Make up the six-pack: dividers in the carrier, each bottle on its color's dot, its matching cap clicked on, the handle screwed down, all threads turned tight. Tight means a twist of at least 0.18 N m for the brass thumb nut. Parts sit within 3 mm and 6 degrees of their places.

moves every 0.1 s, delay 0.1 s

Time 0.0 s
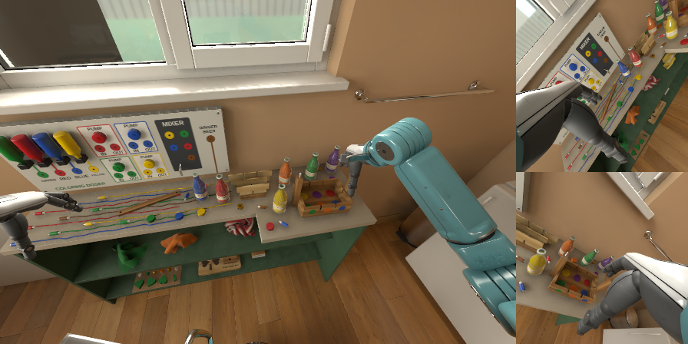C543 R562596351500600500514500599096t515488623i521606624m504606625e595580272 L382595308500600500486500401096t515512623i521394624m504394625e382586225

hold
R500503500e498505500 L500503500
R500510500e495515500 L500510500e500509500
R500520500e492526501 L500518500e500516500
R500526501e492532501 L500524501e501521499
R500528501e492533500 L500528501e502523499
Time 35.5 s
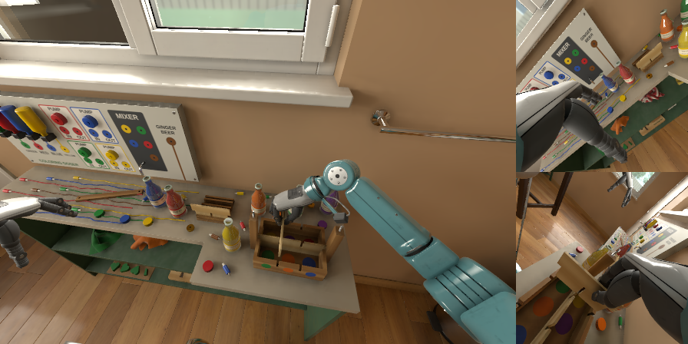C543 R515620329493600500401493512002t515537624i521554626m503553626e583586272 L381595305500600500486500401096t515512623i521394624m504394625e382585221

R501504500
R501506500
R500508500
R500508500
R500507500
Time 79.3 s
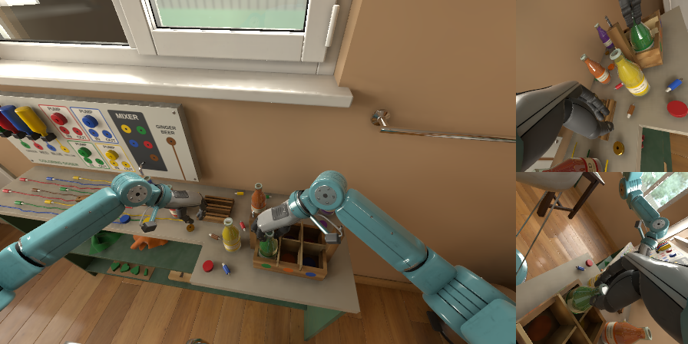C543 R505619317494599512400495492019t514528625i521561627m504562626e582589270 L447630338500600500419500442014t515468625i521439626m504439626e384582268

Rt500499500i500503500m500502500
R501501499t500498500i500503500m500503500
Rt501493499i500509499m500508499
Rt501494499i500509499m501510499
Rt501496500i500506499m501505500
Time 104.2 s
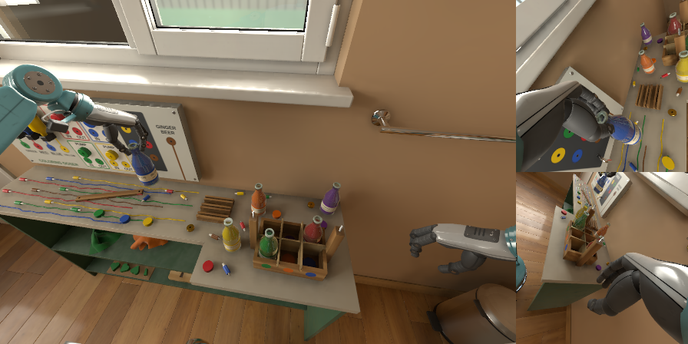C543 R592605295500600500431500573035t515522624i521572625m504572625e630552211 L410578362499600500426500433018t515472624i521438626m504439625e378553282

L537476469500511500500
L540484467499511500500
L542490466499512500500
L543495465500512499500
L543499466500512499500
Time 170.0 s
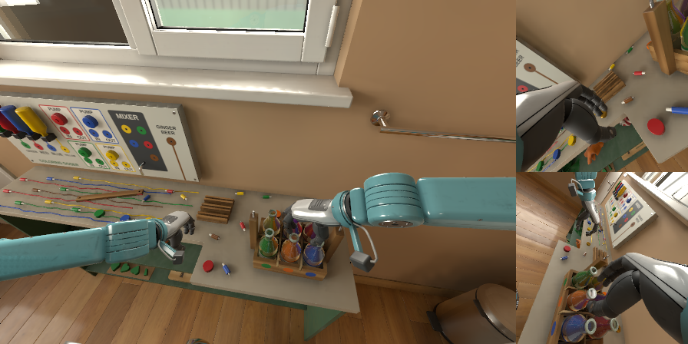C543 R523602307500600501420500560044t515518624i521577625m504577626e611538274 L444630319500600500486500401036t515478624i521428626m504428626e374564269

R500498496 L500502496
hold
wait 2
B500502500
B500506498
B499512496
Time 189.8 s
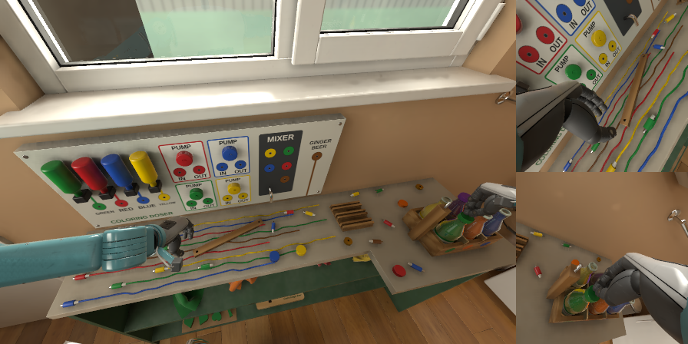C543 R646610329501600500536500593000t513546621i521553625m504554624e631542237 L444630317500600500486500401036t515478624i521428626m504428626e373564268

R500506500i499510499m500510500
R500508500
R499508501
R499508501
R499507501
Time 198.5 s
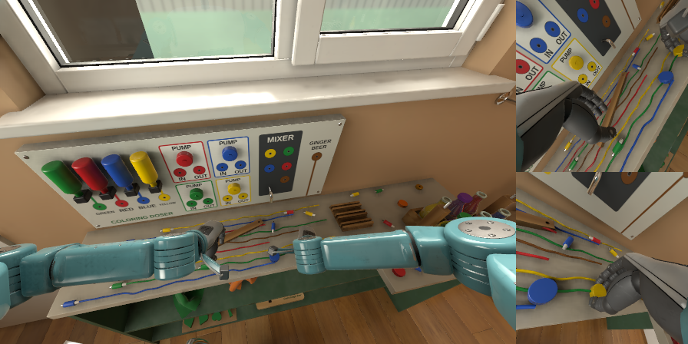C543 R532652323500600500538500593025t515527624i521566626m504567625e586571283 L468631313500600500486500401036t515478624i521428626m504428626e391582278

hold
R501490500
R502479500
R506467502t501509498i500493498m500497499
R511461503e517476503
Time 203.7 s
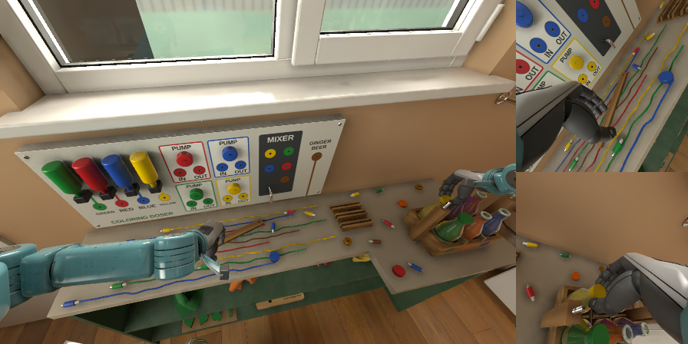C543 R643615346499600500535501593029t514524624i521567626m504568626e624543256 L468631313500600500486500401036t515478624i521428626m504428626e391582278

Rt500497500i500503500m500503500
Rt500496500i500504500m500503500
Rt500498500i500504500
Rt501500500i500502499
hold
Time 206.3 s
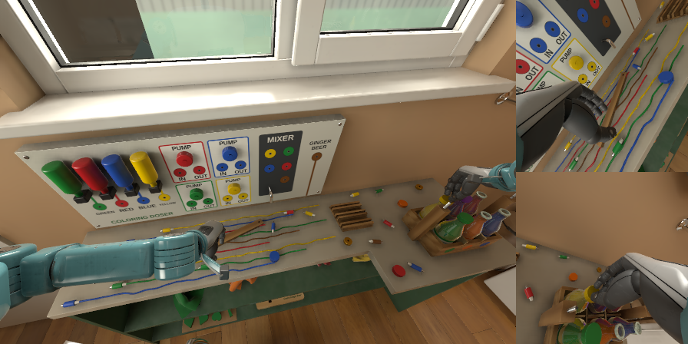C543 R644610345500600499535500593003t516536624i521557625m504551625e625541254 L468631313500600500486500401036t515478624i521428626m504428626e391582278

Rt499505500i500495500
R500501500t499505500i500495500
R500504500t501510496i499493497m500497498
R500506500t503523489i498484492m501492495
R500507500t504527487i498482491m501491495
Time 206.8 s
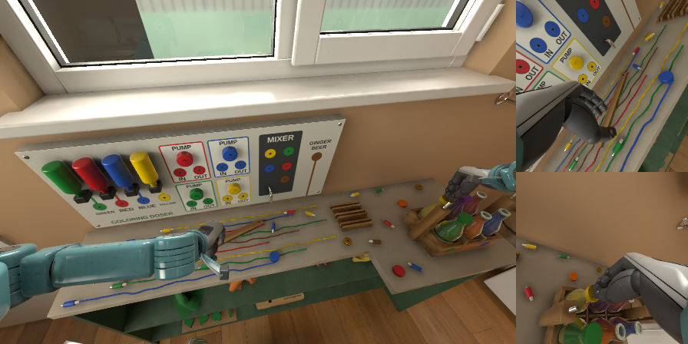C543 R644611345500600499536500593000t515543624i521551625m504550625e625541254 L468631313500600500486500401036t515478624i521428626m504428626e391582278

R500506499t503519492i500487494m500494497
R501508498499500500500t502510496i502493497m499498499
R501510499t504522489i499484493m500494497
R500512499498500500500t506535478i498476486m501489493
R500514498t506536478i497475486m501488493
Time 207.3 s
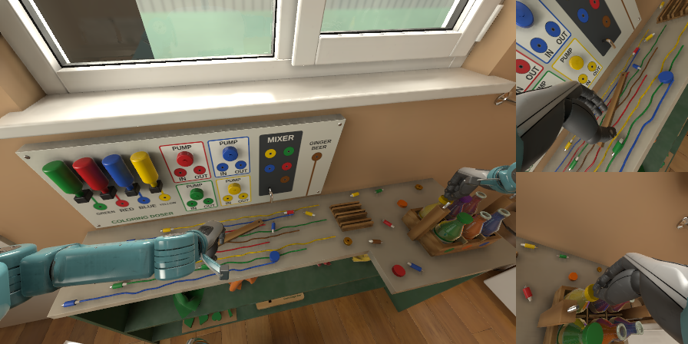C543 R644612346500600500536500593000t514545623i521550625m504548624e625542255 L468631313500600500486500401036t515478624i521428626m504428626e391582278

R500516497497499500500
R500518496
R500520496
R500522495496500500500
R500524495
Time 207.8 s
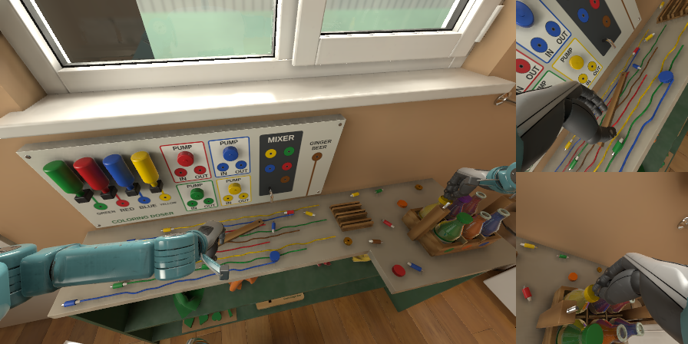C543 R645612346500600501535499594000t514546622i522549624m506547624e625542256 L468631314500600500486500401036t515478624i521428626m504428626e392582278

R500525495
hold
R499522495
R499515496497500501500
R498508497498500501500
R498502498499500500500
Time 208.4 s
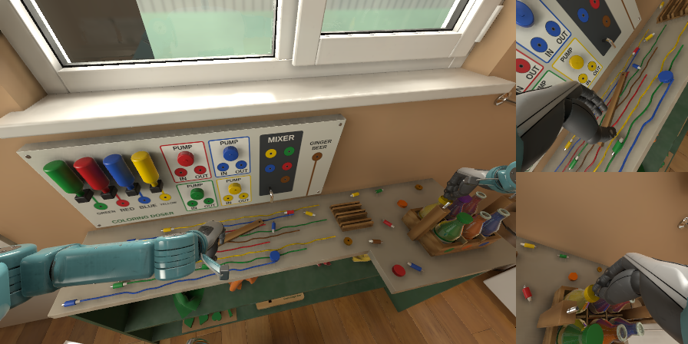C543 R645612346500600500536500593000t514546622i522549624m506548624e625542256 L468631313500600500486500401036t515478624i521428626m504428626e392582278

R497498499500499500500t506529483i497480489m499491494
R498496499t503508495i499496496m499504499
R499495500500500500500t500483502i499514500m498518501
Rt499474503i499519501m497524503
R500501500t500476503i500518501m499517502
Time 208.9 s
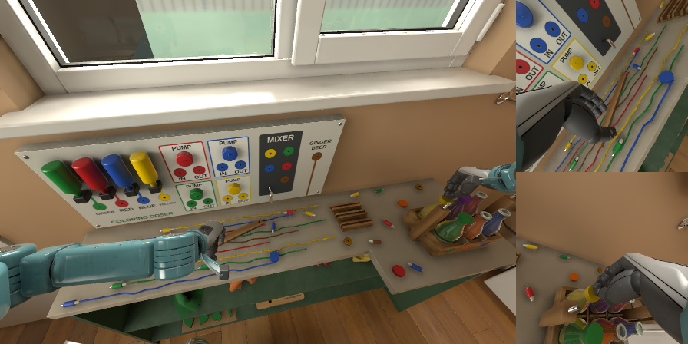C543 R644611345500600500535500594000t515545622i522554624m506553624e625542254 L468631313500600500486500401036t515478624i521428626m504428626e391582278

R500505500i500510501m499509500
R500508501i500504500
R499509501
R499508501
R500507501
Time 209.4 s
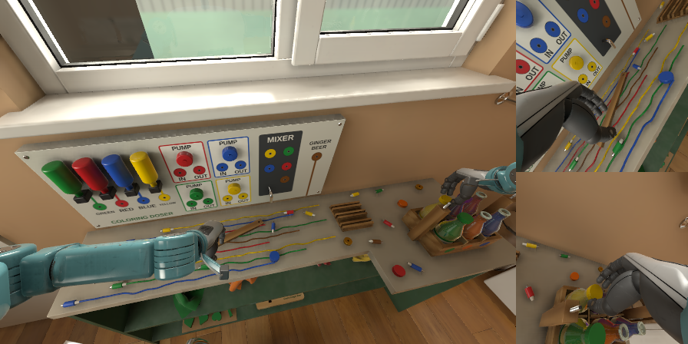C543 R643613345500600500535500594035t515522625i521572626m504572625e624543255 L468631313500600500486500401036t515478624i521428626m504428626e391582278

R500504501
hold
hold
R500501500t500504500i500496500m500497500
Rt500507500i500494500m500495500
Ri500494500m500495500
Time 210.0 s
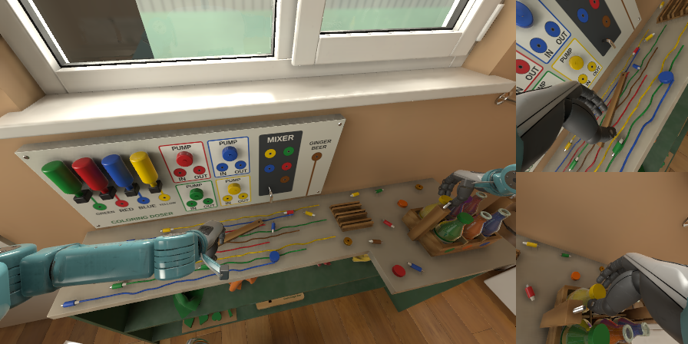C543 R643615346500600500535500594034t515522625i521572626m504571625e624543255 L468631313500600500486500401036t515478624i521428626m504428626e391582278

Rt500501500i500494500m500495500
Rt500502499i500498499m500500499
R500500500
hold
R500498500
R500496500e501496500
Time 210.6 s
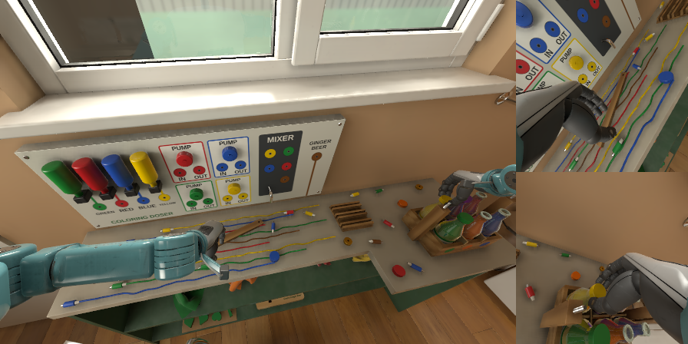C543 R643615346500600500535501594028t515525624i522567625m504569625e624544256 L468631313500600500486500401036t515478624i521428626m504428626e391582278

R500495500e501494500
R500495500
R500496500
hold
Rm500500501
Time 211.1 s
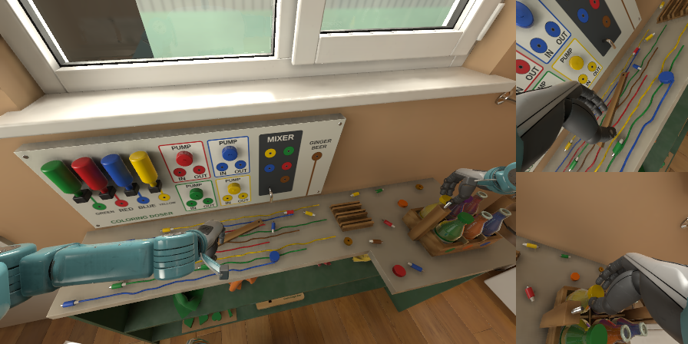C543 R643613346500600500535500594028t515525624i522567625m504569625e624541255 L468630313500600500486500401036t515478624i521428626m504428626e391582278

hold
hold
R500490500t500501500i500499500 L492500501
R500478500t500499500i500499500m500500499 L483500503
R499466500t500497500i500503500m500502499 L475500504
R496463499t500491500i500509500m500508500 L471500504
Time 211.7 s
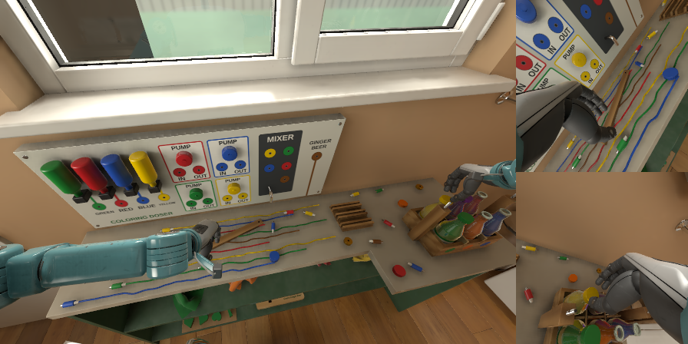C543 R643607346500600500535500594027t515525624i522567625m504569625e625540254 L463630314500600500486500401036t515478624i521428626m504428626e388580276

R482469496i500509500 L470500504499499500500
R465480493 L472501503
R454496490i500503500 L477501503
R450510490e502498494 L482500503
R449518489 L490500502
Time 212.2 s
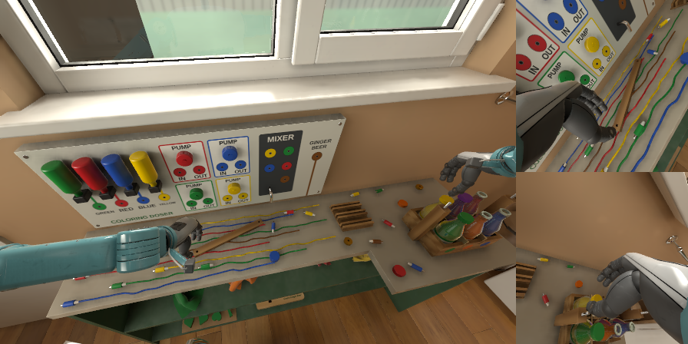C543 R629597343500600500536500593044t515517624i522576625m504576625e627535249 L450631316500600499486499401036t515478624i521428626m504428626e377570270

R449518490500501500500
R450519489
R450518490
R450518490e493504516
R449518490
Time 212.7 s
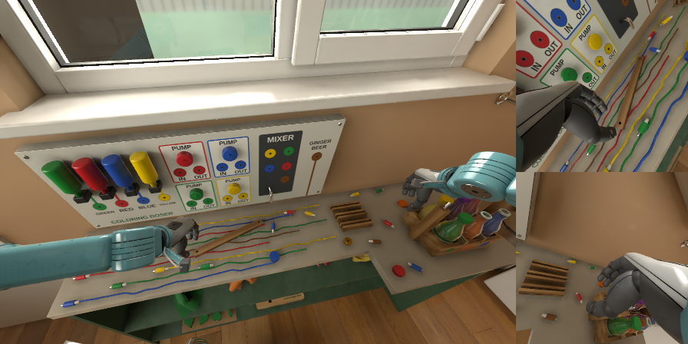C543 R602607337501600500536500593044t515517624i522577625m504576625e626538251 L448631316500600499486499401036t515478624i521428626m504428626e376568269

R449518490
R450518489
R450518489
R450518490e481511528
R449518490e477513530
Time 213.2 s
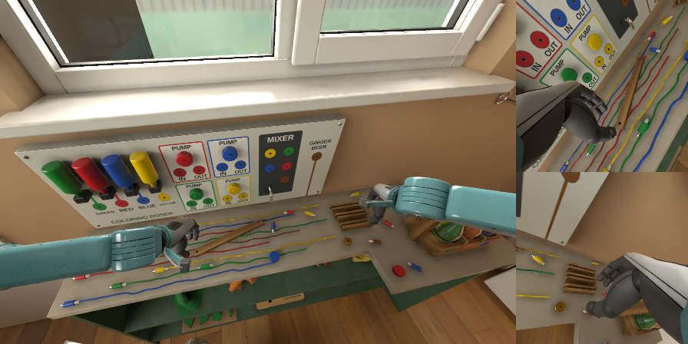C543 R576616332500600500537500593044t515517624i522577625m504576625e621542262 L448631316500600499486499401036t515478624i521428626m504428626e376568269

R450517490500501500500e474514530
R450518489e471517529
R450518490e468518528
R450518490e465520526
R450518489e463521523
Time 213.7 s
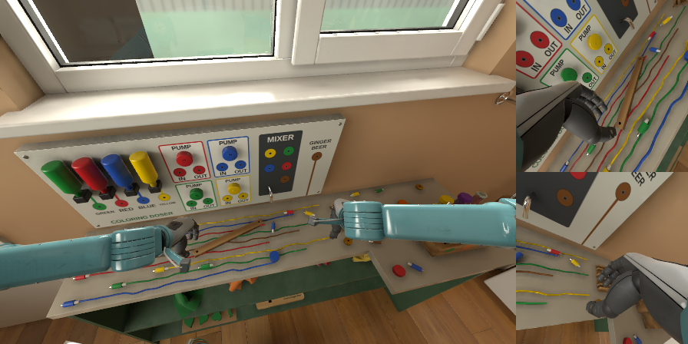C543 R550625326501600500537500593044t515517624i522577625m504576625e607550277 L448631316500600499486499401036t515478624i521428626m504428626e376568269

R450518489e460522521
R450518490e458522518
R450517490e456522515
R452516490500501500500e456520511
R457515491e459518507
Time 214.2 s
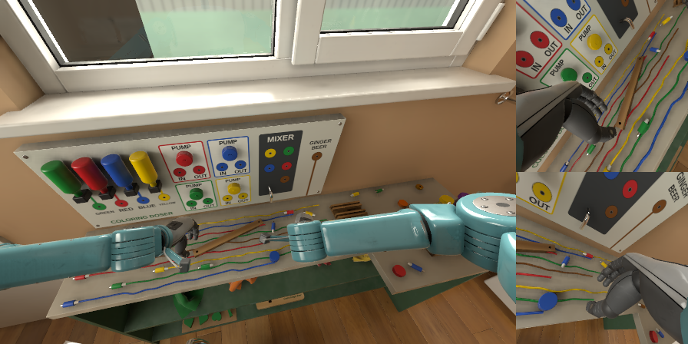C543 R524634321501600500537500593044t515517624i522577625m504576625e586561287 L448631316500600499486499401036t515478624i521428626m504428626e376568269

R463514492e465515503
R474513494e475512501
R485512497
R494508499
hold
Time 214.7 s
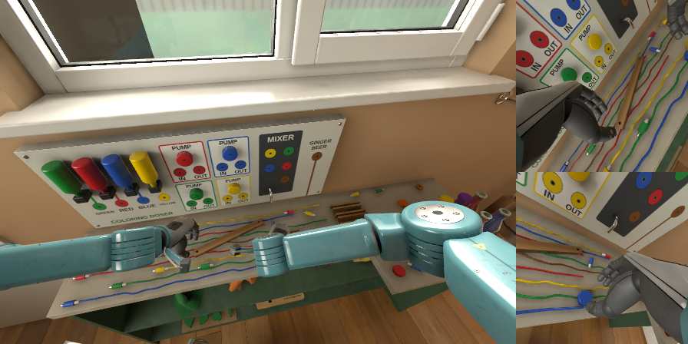C543 R510641318501600500538500592044t515517624i522577625m504576625e569569289 L448631316500600499486499401036t515478624i521428626m504428626e376568269

hold
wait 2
R500502500500500501500
R499504500
R499509500
R500514500
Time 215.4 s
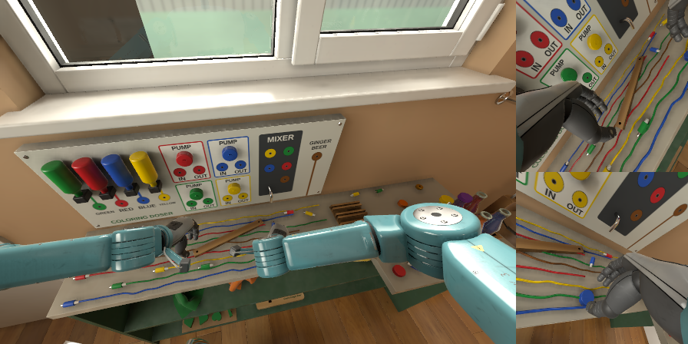C543 R510642318500600500538500592044t515517624i522577625m504576625e569570289 L448631316500600499486499401036t515478624i521428626m504428626e376568269

R500519500
R500520500
R500517500
R500512500
R500507499
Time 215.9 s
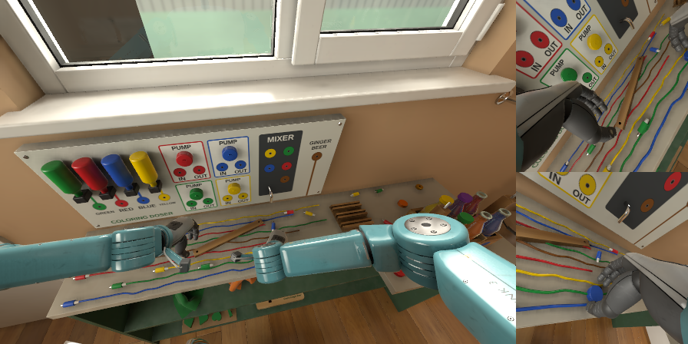C543 R510651318500600500538500592044t515517624i522577625m504576625e567574286 L448631316500600499486499401036t515478624i521428626m504428626e376568269

hold
hold
Rt500503500i499498500m500497500
Rt500505500i499495500m500495500
hold
Rt500504500i500496500m500495500
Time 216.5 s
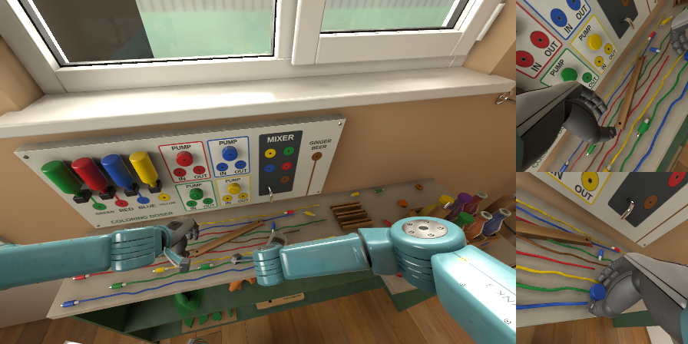C543 R510652318500600500538500592040t516519624i521575625m504574625e567575286 L448631316500600499486499401036t515478624i521428626m504428626e376568269

Rt500504500i500496500m500495500
Ri500496500m500495500
Rt500504500i500496500m500495500
Rt499504500i500496500m500495500
Rt499499500i500496500m501500500
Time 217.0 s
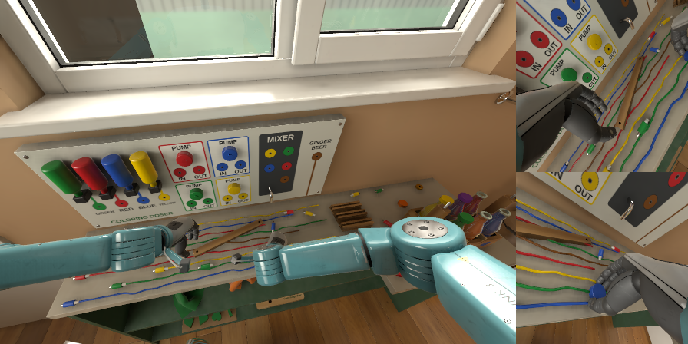C543 R510652318500600500538500592029t516524624i521568625m504567625e567575286 L448631316500600499486499401036t515478624i521428626m504428626e376568269

Ri500495500m500501500
Rt500506499i500498499m500498499
Rt501512498i500496499m500495499
Rt502515497i500496498
Rt501511498
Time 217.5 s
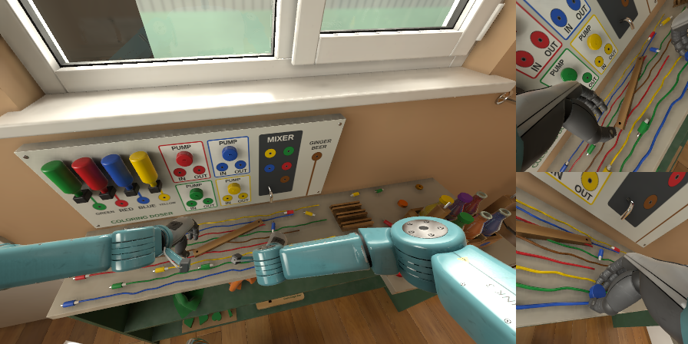C543 R510652318500600500538500592026t515524624i521566625m504566625e567575286 L448631316500600499486499401036t515478624i521428626m504428626e376568269

hold
hold
R500492501500499500500e501493504
R500484501500498500500e504488506
R500477501500495500500e508485507
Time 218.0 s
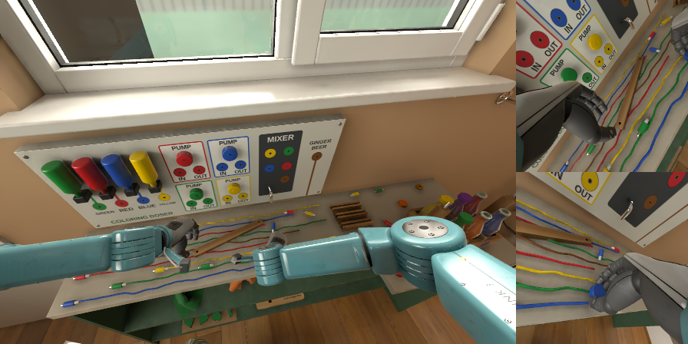C543 R510651318500600500538500593025t516526624i521566625m504566626e567574286 L448631316500600499486499401036t515478624i521428626m504428626e376568269

R500476499500492500500e511485506
R500479499500492500500e510486505
R500484500500494500500
hold
R500497500
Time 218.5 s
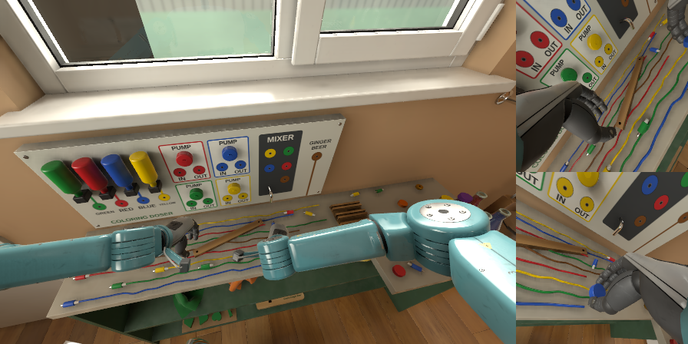C543 R510641318500600500527500596025t516526624i521566625m504566626e572567289 L448631316500600499486499401036t515478624i521428626m504428626e376568269

hold
hold
hold
B500498501
B499492503
B499483507
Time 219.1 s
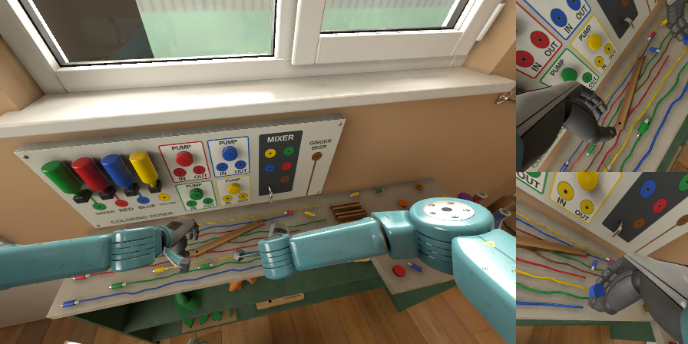C543 R510640318500600500527500596025t516526624i521566625m504566626e572567289 L448631316500600499486499401036t515478624i521428626m504428626e376568269

B498474511
B497466514
B497458517
B497451520
B496445523
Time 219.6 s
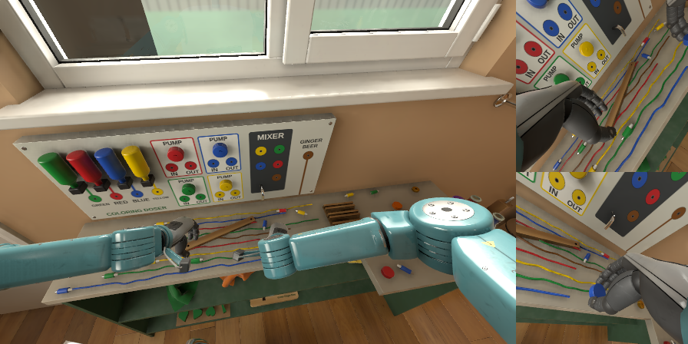C543 R510640318500600500527500596025t516526624i521566625m504566626e572567289 L448631316500600499486499401036t515478624i521428626m504428626e376568269

B496440525
B496437526
B496434527
B495432529
B495430529
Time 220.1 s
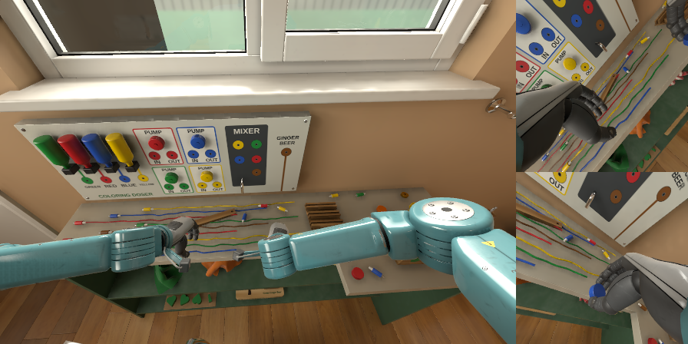C543 R510640318500600500527500596025t516526624i521566625m504566626e572567289 L448631316500600499486499401036t515478624i521428626m504428626e376568269

B496431529
B496433528
B496435527
B496439525
Rt500509498i500496500m500495498 B496444523
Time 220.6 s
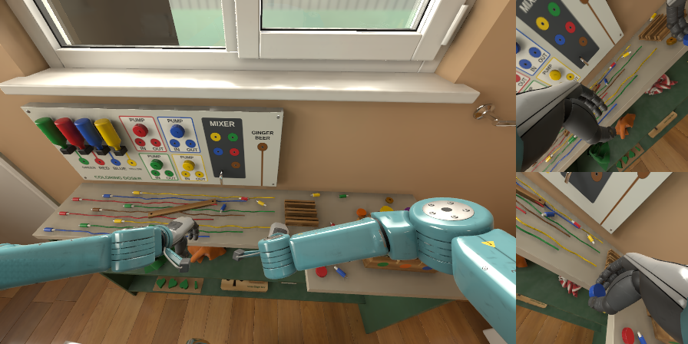C543 R510640318500600500527500596025t516526624i521566625m504566626e572567289 L448631316500600499486499401036t515478624i521428626m504428626e376568269

B497450521
B497456519
B497463516
B498471512
B498480508
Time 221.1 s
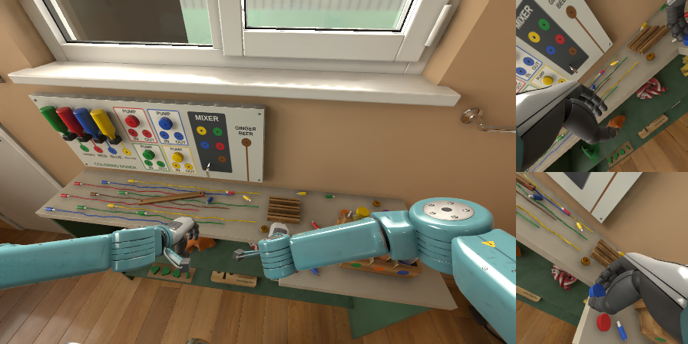C543 R510640318500600500527500596025t516526624i521566626m504566626e572567289 L448631316500600499486499401036t515478624i521428626m504428626e375568269

B499489504
Rt500510498i499495499
hold
Rt500511497i500495498
Rm501495498
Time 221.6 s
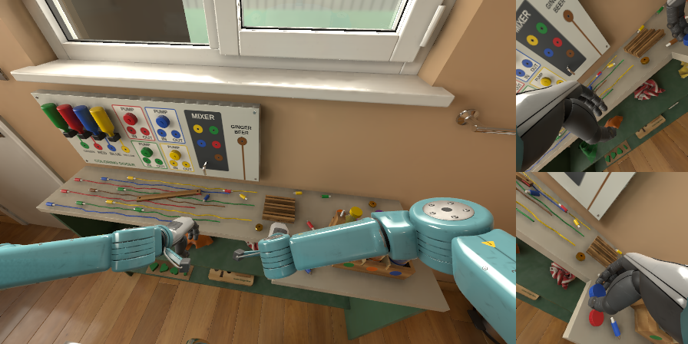C543 R510640318500600500527500596025t516526624i521566626m504566626e572567289 L448631316500600499486499401036t515478624i521428626m504428626e376568269

hold
hold
hold
R502489500
R505478500
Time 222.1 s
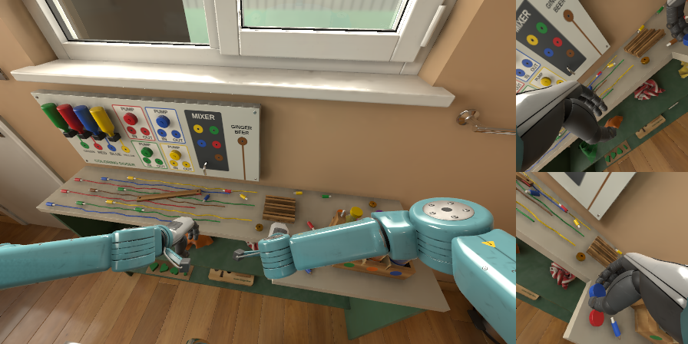C543 R510640318500600500527500596025t516526624i521566625m504566625e572567289 L448631316500600499486499401036t515478624i521428626m504428626e376568269

R511468500
R518463499e523476502
R528459499500499500500e532471499
R536460497t501512498i499494499m500494498e539470494
R542462497t501513497e544472487
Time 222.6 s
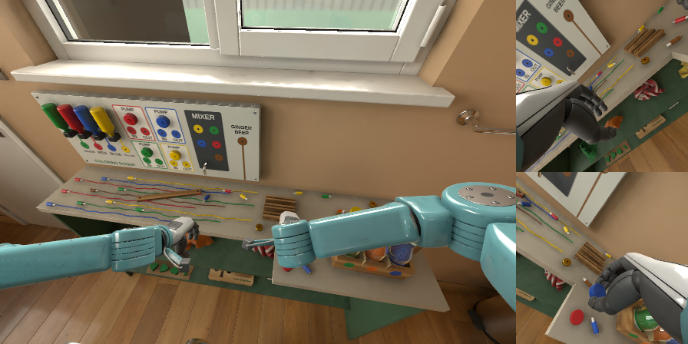C543 R517624317499600501526500597025t516526624i521566625m504566625e582557290 L448631316500600499486499401036t515478624i521428626m504428626e376568269

R544465497499499499500e544472482
R546468497499498499500i500493498e547474475
R548471497e547475469
R549472497500499500500e545477463
R550473497500499500500e543479457
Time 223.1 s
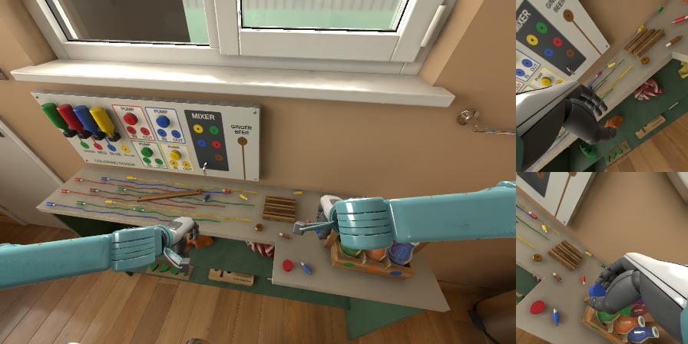C543 R540606316500600500524500597025t516526624i521566625m504566625e606543279 L448631316500600499486499401036t515478624i521428626m504428626e376568269

R551475497500498500500e538483452
R551477497e535486448
R552480497500499499500
R554483497499499499500
R555488496
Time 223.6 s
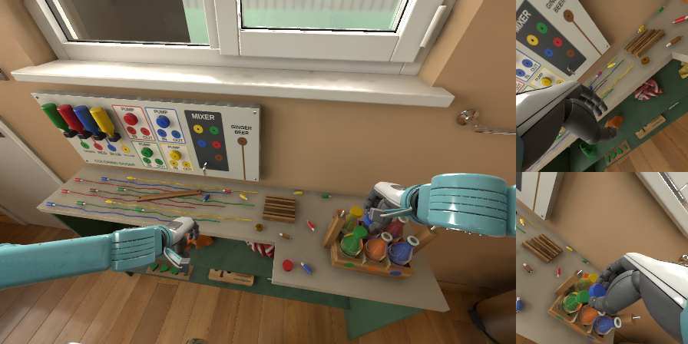C543 R567594314500600500521500598025t516526624i521566625m504566625e625535254 L448631316500600499486499401036t515478624i521428626m504428626e376568269

R555495496500498500500
R551509497
R545523497
R531533498
R518536499500499500500
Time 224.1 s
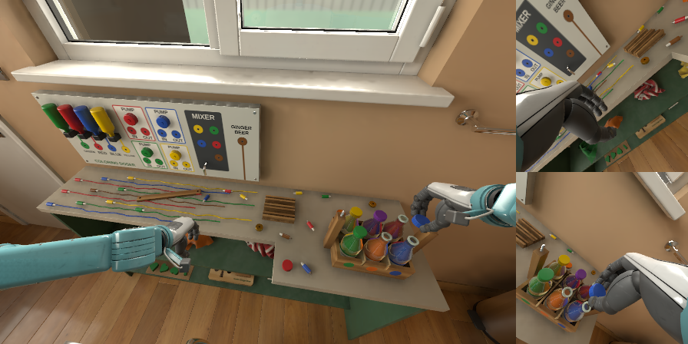C543 R593595313500600500519500598025t516526624i521566625m504566625e632537230 L448631316500600499486499401036t515478624i521428626m504428626e376568269

R507532500
R502524500t500508498i499496499m500495498
R500513500
hold
hold
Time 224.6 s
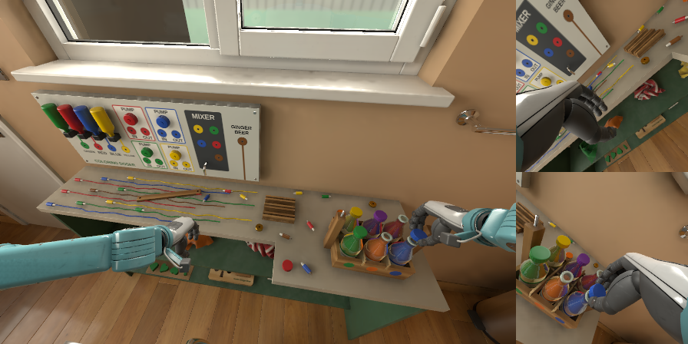C543 R598609312500600500518500598025t516525624i521566625m504566625e632540229 L448631316500600499486499401036t515478624i521428626m504428626e376568269

R500500500
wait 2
R500501500
R500503500499500500500
R500508500
R500512500
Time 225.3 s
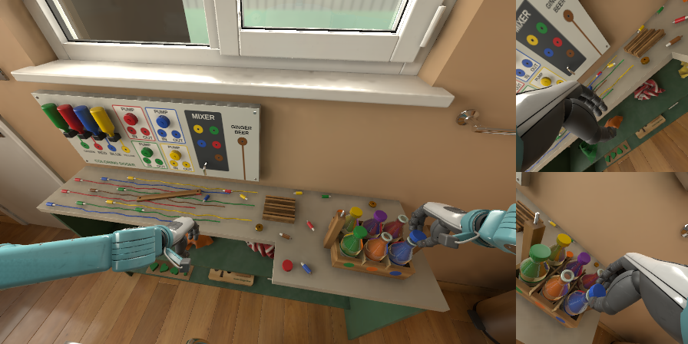C543 R598610312500600499518501598025t516525624i521566625m504565625e632540229 L448631316500600499486499401036t515478624i521428626m504428626e376568269

R500513500
R500512500
R500507500
R500503500
hold
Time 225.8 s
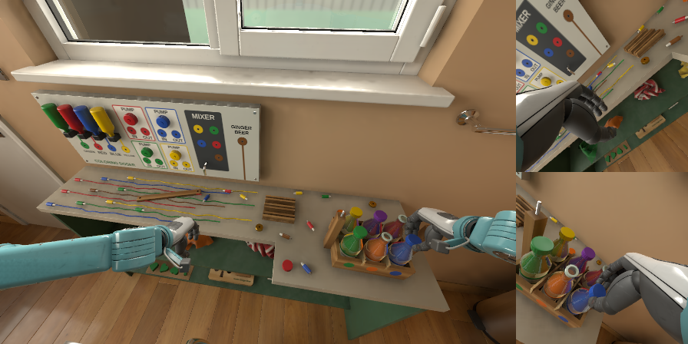C543 R598615312500600499518501598025t516525624i521566625m504565625e632541231 L448631316500600499486499401036t515478624i521428626m504428626e376568269

hold
Rt499510498
hold
hold
Rt500505499i500498499m500497499
Rt501500500i500499500m500499500
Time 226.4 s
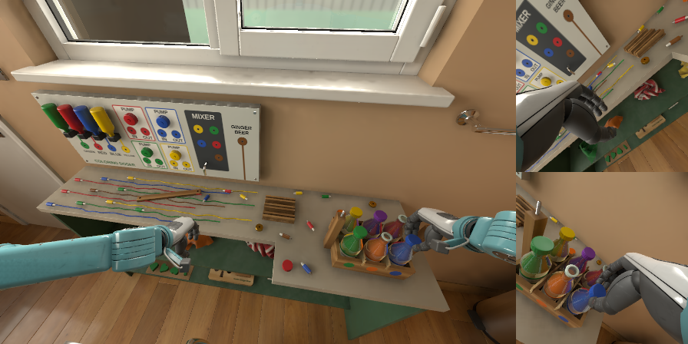C543 R598615312500600499518501598025t515525624i521566625m504566625e632541231 L448631316500600499486499401036t515478624i521428626m504428626e376568269

Rt501499500i500501500m500501500
Rt500498500i500502500m500502500
Rt500498500i500503500m500502500
Rt500497500i500503500m500503500
Rt500498500i500503500m500503500
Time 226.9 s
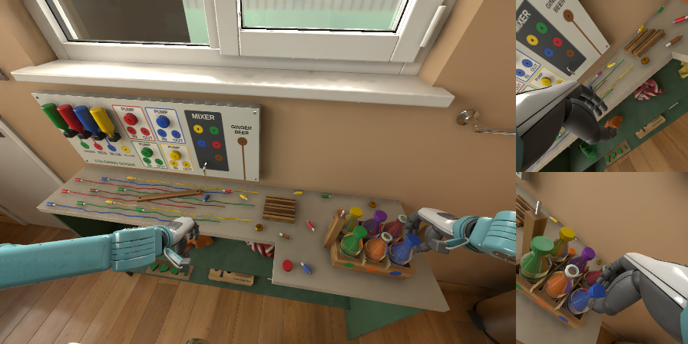C543 R598615312500600499518501598031t516523624i521569625m504568625e632541231 L448631316500600499486499401036t515478624i521428626m504428626e376568269

Rm500504500
hold
Ri500501500
R500498500t499500500
R500493500
